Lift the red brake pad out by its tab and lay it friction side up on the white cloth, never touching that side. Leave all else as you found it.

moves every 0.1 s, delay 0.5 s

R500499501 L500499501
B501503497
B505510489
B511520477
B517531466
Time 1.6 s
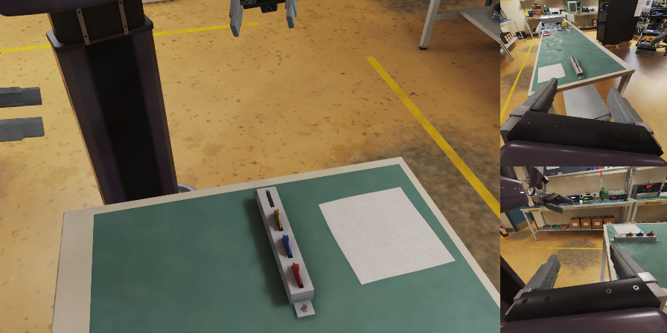C543 R419602394592517536538490408094e366524379 L504595449493531405403522514094e540517508

B522540457
B526547449
B530552442
B533556437
L500500499 B533557436
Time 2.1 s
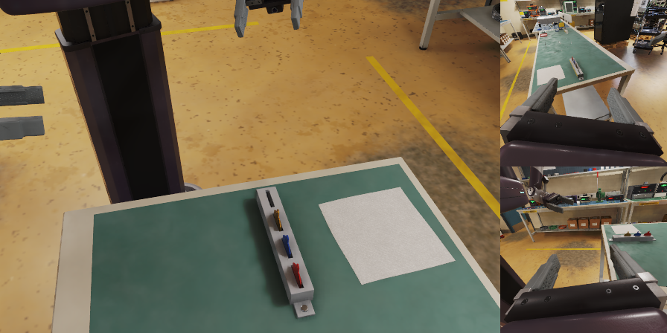C543 R420602395593517531533490406094e367524381 L508595446489531405404522519094e545517504

B533557436
B532556437
B530551442
B527547448
B522539457
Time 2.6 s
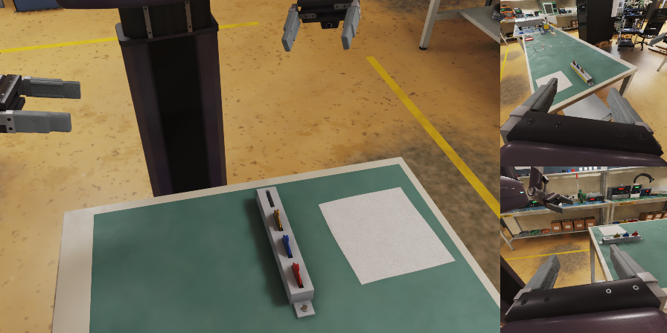C543 R432602397598517512513490401094e376524393 L529595429470530410410522538094e574517480

B516530466
B511521476
B505511488
hold
hold
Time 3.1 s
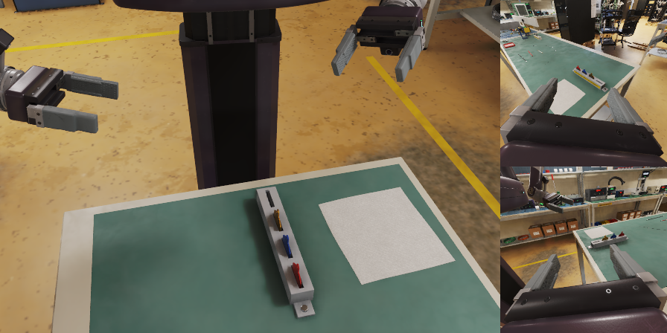C543 R444602396598518491492490401094e389524405 L545595406451531418420522556094e601517445

hold
hold
hold
hold
hold
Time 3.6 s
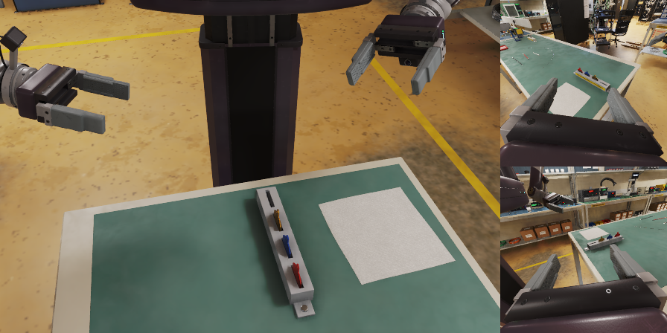C543 R447602396597517485486490401094e393524408 L548595400446530421424522561094e608517433

hold
hold
L498502500498504497500
L495506499495512491500
L491511498490523484500
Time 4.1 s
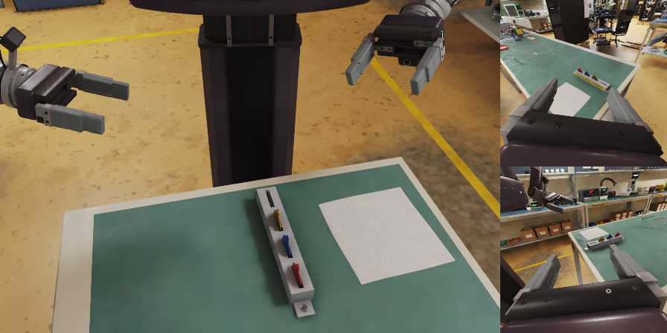C543 R447602396597517485487490401094e393524408 L548595400446531421424522561094e608517433

L489517497484533477500
L488523495478543470500
L489528491473550466500
L492531484467557464500
L496531474462562464500e454492453
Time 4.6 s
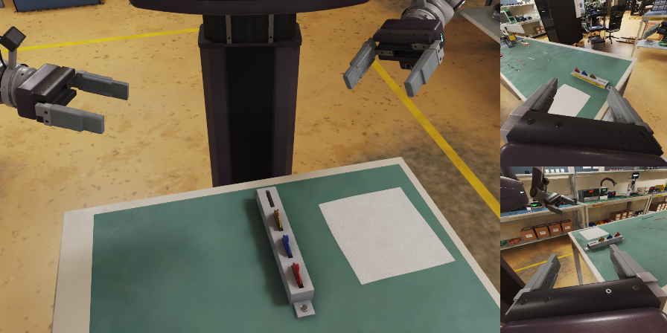C543 R447602396597517485486490401094e393524408 L547597400440532427434532568094e607517431

L497528462458565465500e447490457
L494522448456565468500e441490463
L487513436455564471500
L478502431457558476500
L470493432461552480500
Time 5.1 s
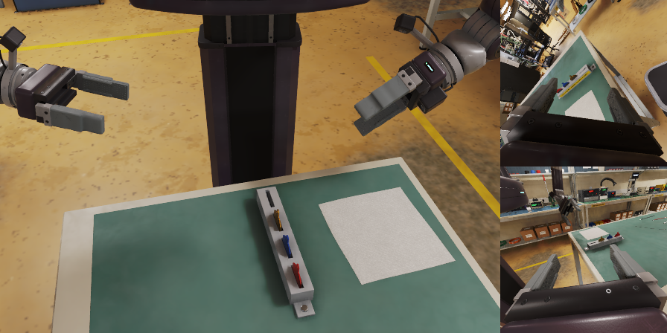C543 R447602396597517485486490401094e393524408 L542612393418551475533578553094e592513410

L466487440467544484500
L468485453473533488500
L476487467481522492500
L488492484490511496500
L497497497
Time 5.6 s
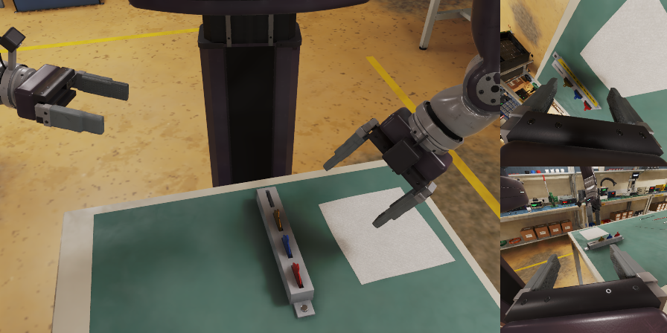C543 R447602396597517485487490401094e393524408 L535619361448585503559538428094e562509392

hold
hold
hold
hold
hold
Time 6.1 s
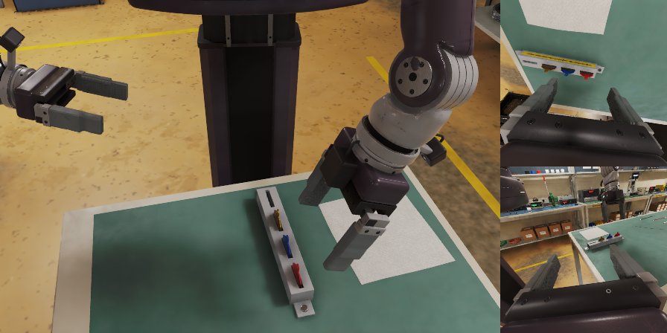C543 R446602396597517485486490401094e393524408 L521613341462592492521500402094e544507391

L502499502
L503499502
L502499502
hold
hold
L498506500500500500460
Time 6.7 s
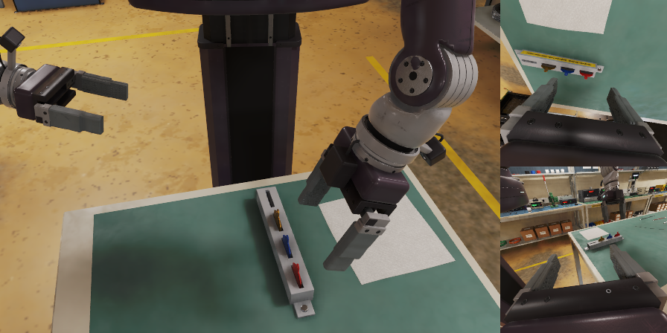C543 R446602396597517485486490401094e393524408 L522613341462592492522500402094e544507391

L496514498499500500460
L494520496499500500460
L493522497500500500466
L494521497
L496519498
L498514499
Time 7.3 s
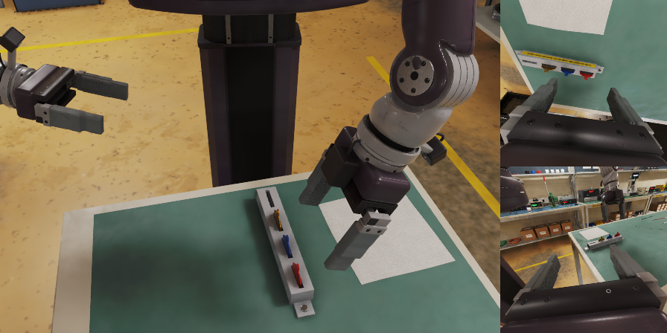C543 R446602396597517485486490401094e393524408 L522614342462592492522500402086e544507390

L499511501
L500507501
L501505501
hold
hold
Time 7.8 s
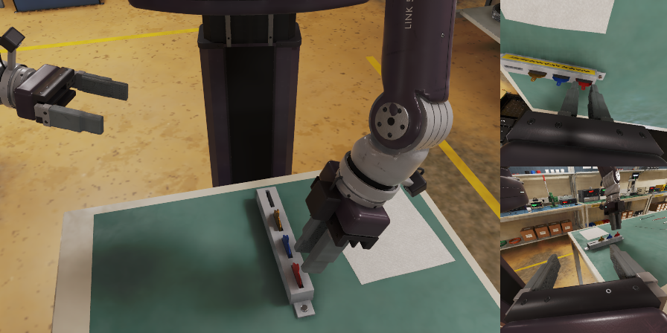C543 R446602396597517485486490401094e393524408 L518625339462592492522500402022e542518387

hold
hold
L500499501
L500499501500500501494
L500500501
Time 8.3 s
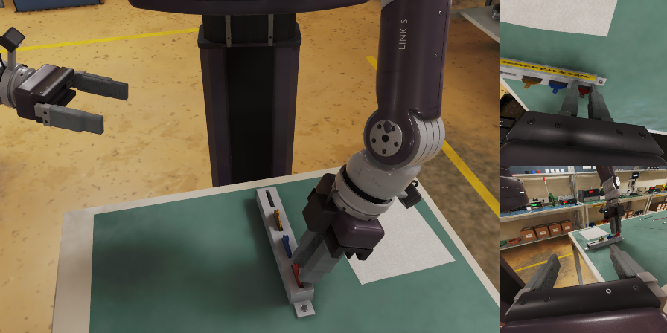C543 R446602396597517485486490401094e393524408 L518630339462592492522500402022e542521386

L501500501500500500495
hold
L501499501499500500497
hold
L501499501500500500497
hold
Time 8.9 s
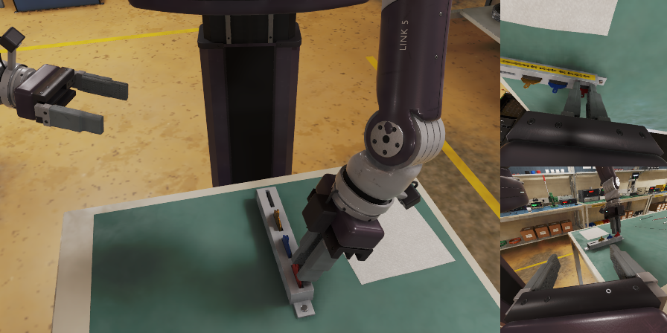C543 R446602396597517485486490401094e393524408 L517630339462592492522500402010e542521386

hold
hold
L500493501
L501488502
L502482502497502498500
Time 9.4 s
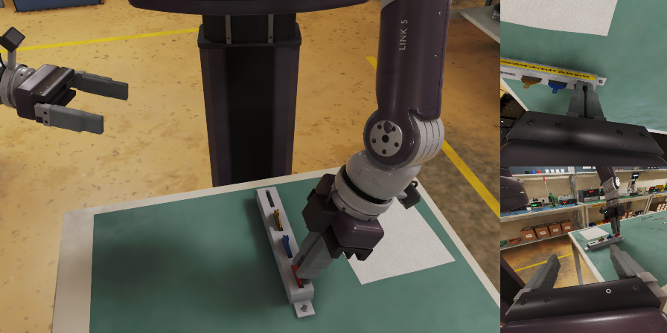C543 R446602396597517485486490401094e393524408 L517630339462592491522500402007e542521386

L504480503494504496500
L506482504492508493500
L508487505490510491500
L510491507488511489500
L512493508488511488500
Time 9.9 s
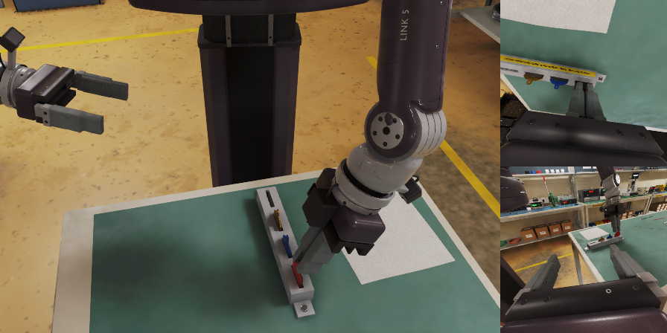C543 R446602396597517485487490401094e393524408 L517627339462592491522499402007e542519387

L514494510489511488500
L515495511490511488500
L515497511491511487500
L516499512491511486500
L516501513491511486500
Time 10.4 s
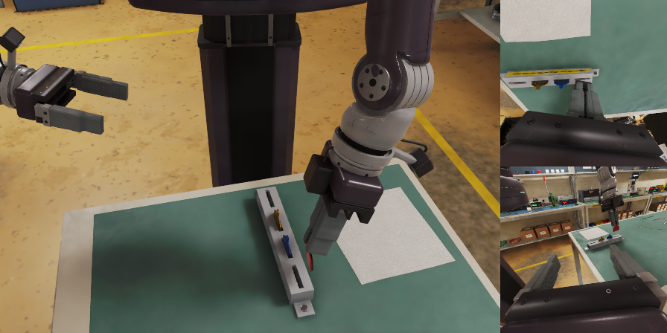C543 R446602396597517485487490401094e393524408 L521619341475594479504479402007e539508392

L517502514492511486500
L518502514492511486500
L518503514493510485500
L517505514494510484500
L516506514494510484500
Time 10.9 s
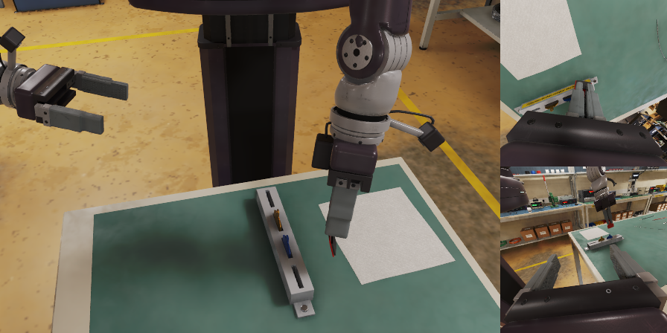C543 R446602396597517485487490401094e393524408 L529617346492594466478465409007e538503399

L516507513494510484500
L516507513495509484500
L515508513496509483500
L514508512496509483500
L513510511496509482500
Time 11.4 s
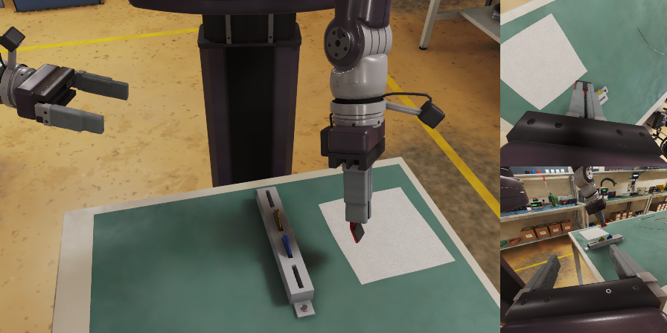C543 R446602396597517485487490401094e393524408 L537619353509588454451464421007e537505408

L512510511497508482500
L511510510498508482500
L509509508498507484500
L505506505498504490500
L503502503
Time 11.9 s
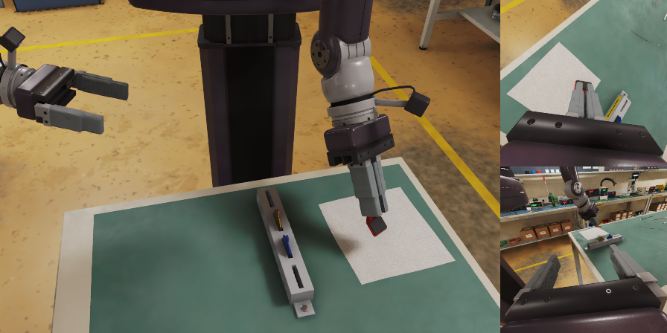C543 R446602396597517485486490401094e393524408 L544623359525579444428476434007e534510409

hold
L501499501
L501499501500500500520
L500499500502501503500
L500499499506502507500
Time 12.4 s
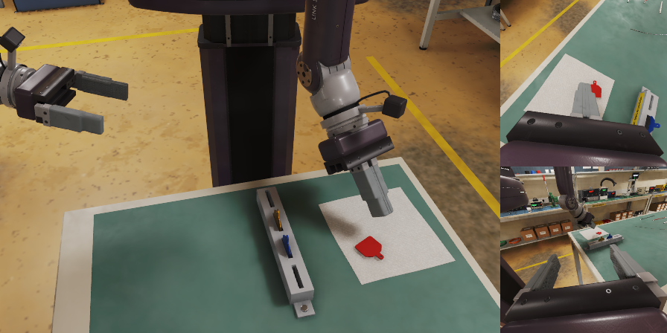C543 R446602396597517485486490401094e393524408 L548628363538569438418494444000e528520407

L499499498509502511500
L498498496511501514500
L498498496512501515500
L498498496513501515500
L498499496514501515500
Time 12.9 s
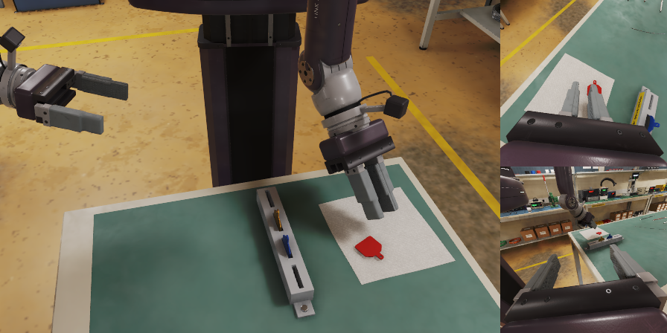C543 R446602396597517485486490401094e393524408 L548628362535571439417493444020e529519407

L498499495514501515500
L499499495515500514500
Re500500501 L499499495515500514500e517499485
L498500495515500513500
L497500494515500513500
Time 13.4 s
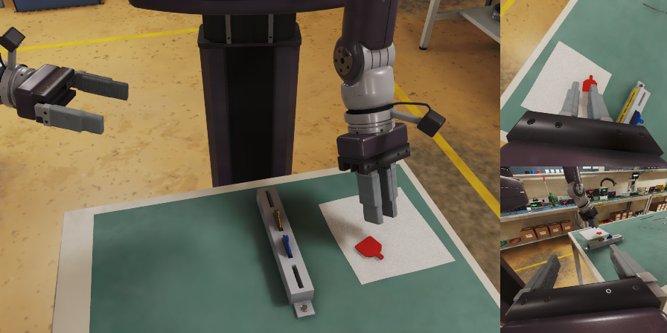C543 R446602396597517485486490401094e393524408 L547628360514588455419485444020e539511407

L498501495516499512500
L500501496516499511500
L500501496517500510500
L500502497517500510500
L500503497518499510500
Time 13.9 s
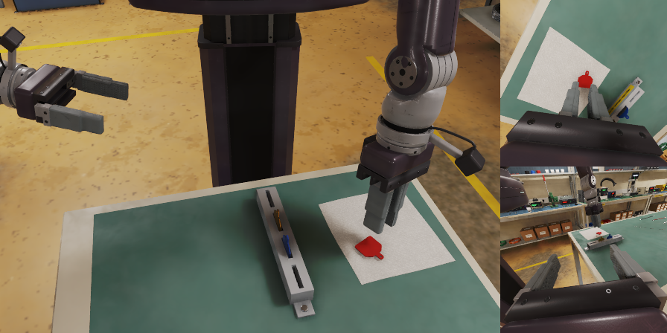C543 R446602396597517485486490401094e393524408 L546628357491598481423481439020e548509400

L500504497518500509500
L501504497518500508500
L501504498518500507500
L500504499515501506500
L500504500511502505500
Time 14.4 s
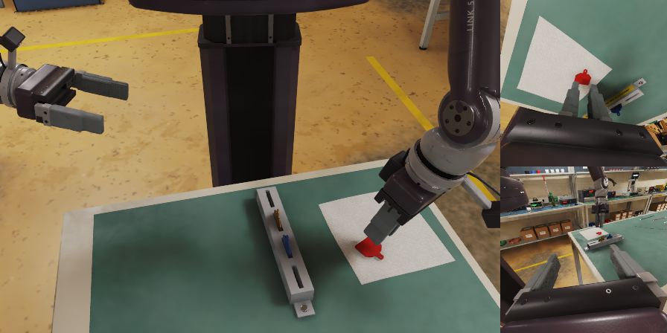C543 R446602396597517485486490401094e393524408 L545629354472595512427487433020e555518390

L500502501506501503500
hold
hold
hold
hold
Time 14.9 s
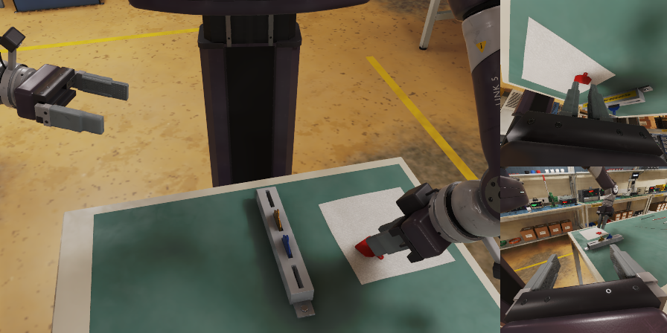C543 R447602396597517485486490401094e393524408 L545632353461583540427499431020e559541384

hold
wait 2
L500499501
hold
hold
L500503502500501500500
